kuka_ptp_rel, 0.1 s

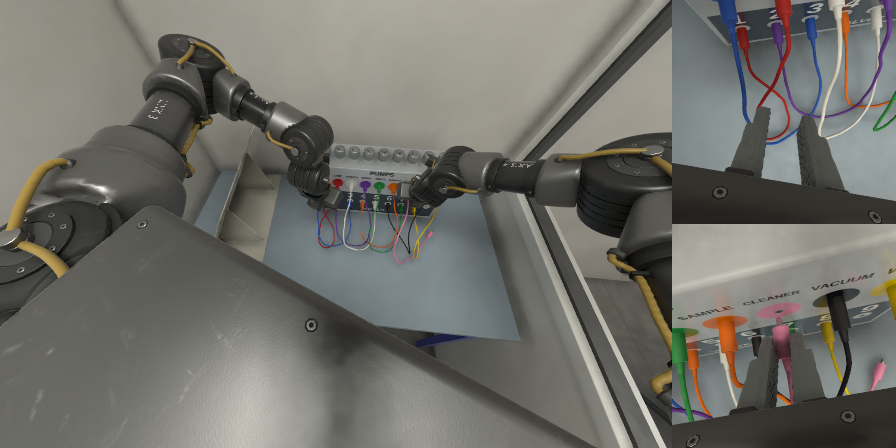R joints 90 -4 -125 77 -38 -23 -32, 640 42 1029, 53 22 -82, 38 -92 0, 12. L joints 90 38 -112 127 -70 -34 -4, 465 250 1051, 35 0 -94, 0 -100 0, 25. Torso joints 928. Base. Head 28 58. Camera 111 32 1609, 46 25 -85, 47 -88 0

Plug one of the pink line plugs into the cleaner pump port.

R: PTP_REL {A1 0.01, A2 0.03, A3 -0.01, A4 0.05, A5 0.02, A6 -0.02, A7 0.01}
R: GRIP(0.2)
L: PTP_REL {A1 0.02, A2 -0.05, A3 -0.01, A4 0.02, A5 -0.04, A6 0.00, A7 0.08}
